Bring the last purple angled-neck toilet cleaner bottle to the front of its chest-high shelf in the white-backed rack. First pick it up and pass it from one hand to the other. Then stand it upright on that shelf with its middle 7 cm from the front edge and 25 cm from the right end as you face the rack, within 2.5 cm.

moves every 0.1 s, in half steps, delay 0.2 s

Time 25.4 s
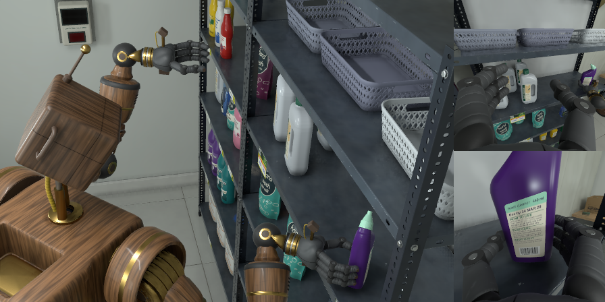C534 R592759508593500462462500407078t500451645i523546647m500546647r477546647e531806458 L491685640600500491491509401073t500546645i523456647m500456647r477456647e413761613

R498516498
R498516498
R498512502t500517499i500491500m500491500r500491500 L496498498
Rt500506500i500497500m500497500r500497500
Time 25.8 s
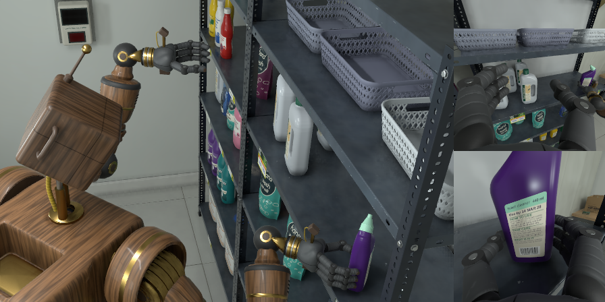C534 R593762508593500462462499407078t500451645i523546647m500546647r477546647e530807457 L491685640600500491491509401073t500546645i523456647m500456647r477456647e413761613

R498500500t500499500i500501500m500501500r500501500
Rt500498500i500502500m500502500r500502500
Rt500497500i500503500m500503500r500503500
Rt500497500i500504500m500504500r500504500
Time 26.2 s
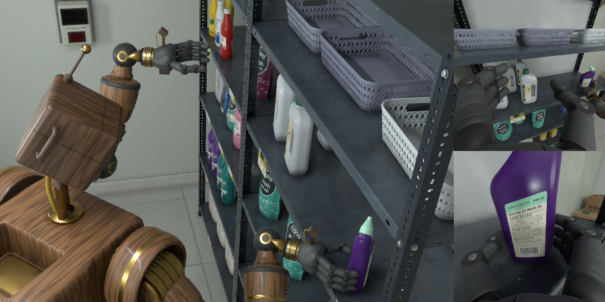C534 R593764508593499462462500407082t500448645i523548647m500548647r477548647e529808457 L491685640600500491491509401073t500546645i523456647m500456647r477456647e413761613

Rt500494500i500507500m500506500r500507500
Rt500495500i500505500r500505500
Rt500497500
hold
R500498498 L498498496
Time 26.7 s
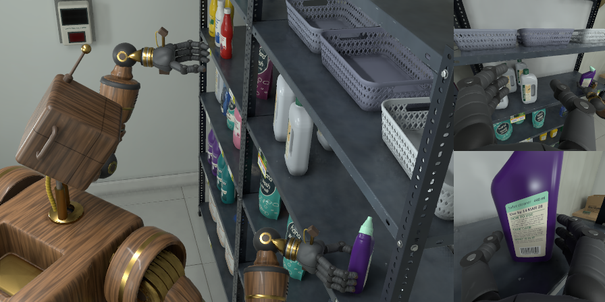C534 R593764509593499463463500407093t500443645i523554647m500554647r477554647e529808457 L491685640600500491491509401073t500546645i523456647m500456647r477456647e413761613

hold
R496500502t500497500i500503500m500503500r500503500
R487500510t500493500i500508500m500508500r500508500
R475500513t500493500
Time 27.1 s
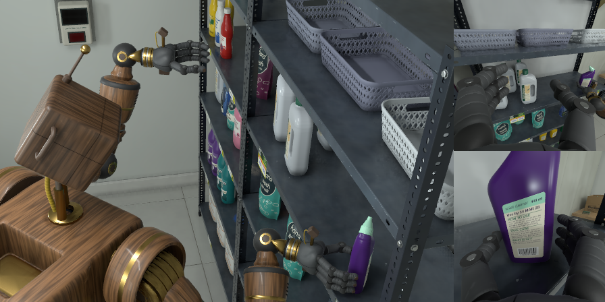C534 R593764508593499462462500407094t500443645i523554647m500555647r477554647e529808457 L491684639600500491491509401073t500546645i523456647m500456647r477456647e413762613

R464500516 L498498500
R453498515502500500500
R444490517
R437478513500502498500
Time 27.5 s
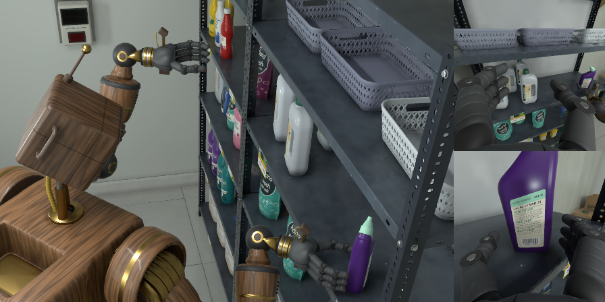C534 R586764511593500463463500407107t500437645i523562647m500562647r477562647e522814464 L491685640600500491491509401073t500546645i523456647m500456647r477456647e413761613

R436452503499508494500
R439428491499514492500
R443420478499516494500
R446422470500518496500
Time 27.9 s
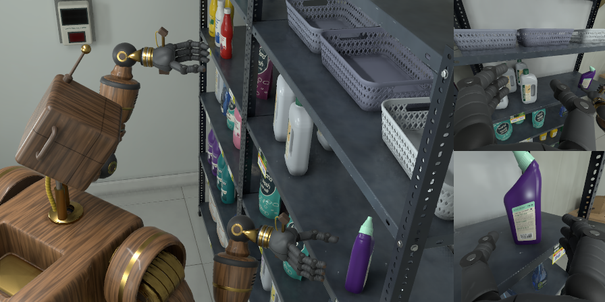C534 R573756513591498459459501409108t500436645i523562647m500562647r477562647e506824483 L490685640600500491491509401073t500546645i523456647m500456647r477456647e413761613

R454436467500518498500
R465454472500514500500
R480476482
R493492495500502500500
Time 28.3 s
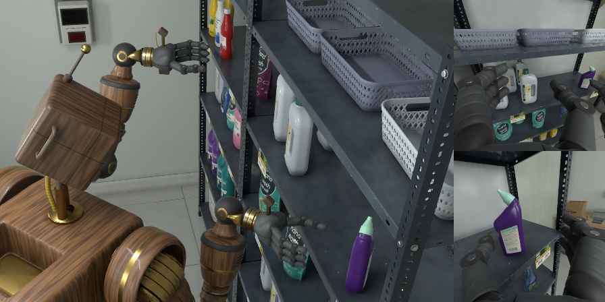C534 R561741507585497448448501415108t500436645i523562647m500562647r477562647e497822505 L490685640600500491491509401073t500546645i523456647m500456647r477456647e413761613

hold
hold
L498498496
hold
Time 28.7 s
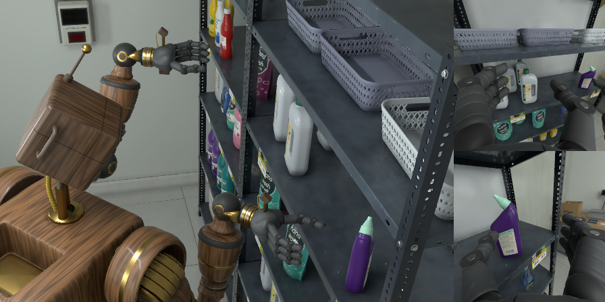C534 R560739506584497446446501416108t500436645i523562647m500562647r477562647e496820509 L490685640600500491491509401073t500546645i523456647m500456647r477456647e413761613

hold
L504500502
hold
hold
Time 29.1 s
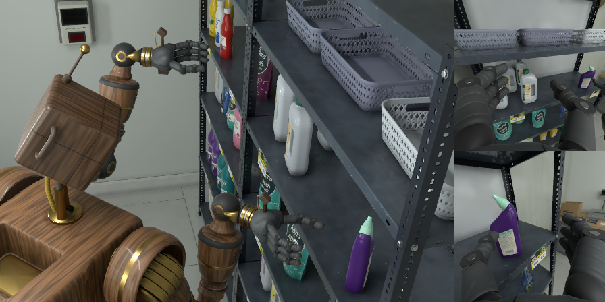C534 R559739506584497446446501416108t500436645i523562647m500562647r477562647e496820509 L490685640600500491491509401073t500546645i523456647m500456647r477456647e413761613

hold
hold
hold
hold
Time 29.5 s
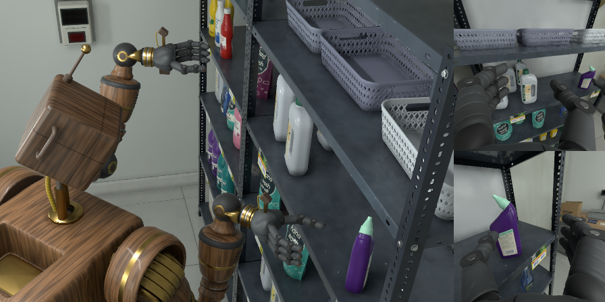C534 R560739505584497446446501416108t500436645i523562647m500562647r477562647e496820509 L491685640600500491491509401073t500546645i523456647m500456647r477456647e413761613

hold
hold
hold
hold
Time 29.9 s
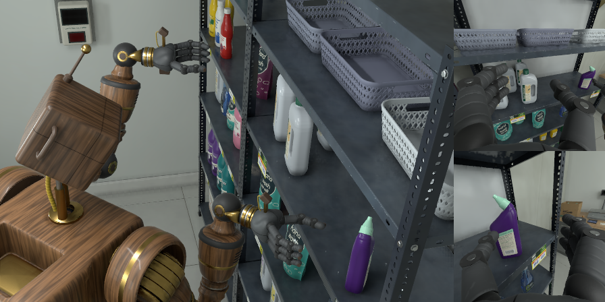C534 R560739506584497446446501416108t500436645i523562647m500562647r477562647e497820509 L491685640600500491491509401073t500546645i523456647m500456647r477456647e413761613

hold
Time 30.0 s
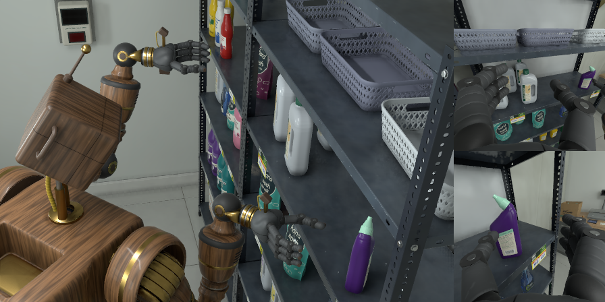C534 R560739505584497446446501416108t500436645i523562647m500562647r477562647e497820509 L491685640600500491491509401073t500546645i523456647m500456647r477456647e413761613

hold
hold
hold
hold
R498498498
L496498498
hold
hold
hold
hold
L498498498
L498498498
L500500498
hold
hold
hold
hold
hold
L500498500
L498498498
hold
hold
hold
hold
hold
L502498498
hold
hold
R500500502
hold
hold
hold
L498498496
hold
R498500500
hold
hold
R500498500
hold
hold
R500500498
R500500498
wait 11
R500500500
hold
hold
L498498498
R498498496
L498498498
hold
L500502502
hold
L498498498
hold
hold
L502500500
L502500500
hold
hold
hold
R498498496
hold
hold
hold
hold
hold
hold
hold
L498500500
hold
hold
hold
R498498496
R500498500 L498498498
hold
R500500504
hold
L498498498
hold
hold
L502500498
hold
L500498496
hold
hold
hold
hold
hold
hold
hold
R500500500
hold
hold
hold
hold
hold
hold
hold
R498498498 L498498498
hold
L498498500
R500500504 L498500502
hold
L500500500
hold
hold
hold
hold
hold
hold
hold
hold
hold
R500498496 L500498496
hold
R500500496
L504500500
hold
R500498500
hold
hold
hold
L498500500
hold
hold
R498498496 L498496496
done
